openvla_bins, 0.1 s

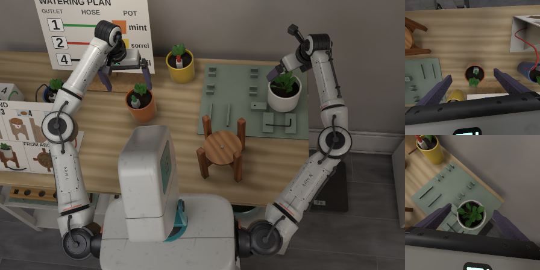R 295 -230 1426, -15 12 98, 88 -44 19, 128. L -249 -165 1381, 8 49 87, -100 3 7, 128. Base. Camera 1354, -8 -49 -87

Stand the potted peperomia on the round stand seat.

129 131 134 129 131 131 254 128 128 128 128 128 128 255 128 128 128
